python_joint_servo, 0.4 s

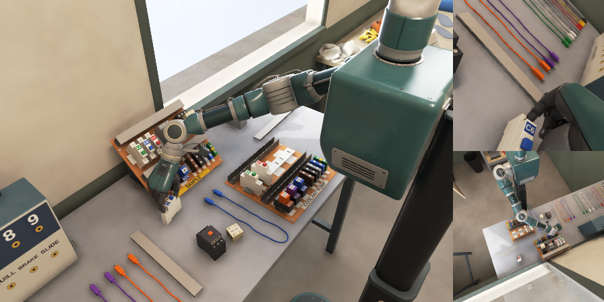R joints 57 -2 -81 44 96 -55 -72, 526 184 63, 1 1 -100, -23 97 1, 34, tips 15 13 124, 15 81 125, 6 43 74, -10 40 66, -21 39 60. Torso joints 845. Base. Camera -97 597 883, 51 -56 -65, -75 -66 -3
arm.servo_j([0.995, -0.043, -1.420, 0.767, 1.679, -0.967, -1.250])
arm.gripper.move(0.034)
arm.move_thumb(0.015, 0.013, 0.124)
arm.move_index(0.015, 0.081, 0.125)
arm.move_middle(0.006, 0.043, 0.074)
arm.move_ring(-0.010, 0.040, 0.066)
arm.move_little(-0.021, 0.039, 0.060)
torso.move(0.845)
base.move(0.000, 0.000, 0.000)

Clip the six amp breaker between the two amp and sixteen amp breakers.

arm.servo_j([0.995, -0.046, -1.418, 0.761, 1.679, -0.968, -1.254])
arm.gripper.move(0.012)
arm.move_thumb(0.015, 0.021, 0.124)
arm.move_index(0.015, 0.071, 0.126)
arm.move_ring(-0.010, 0.040, 0.065)
arm.move_little(-0.021, 0.039, 0.059)
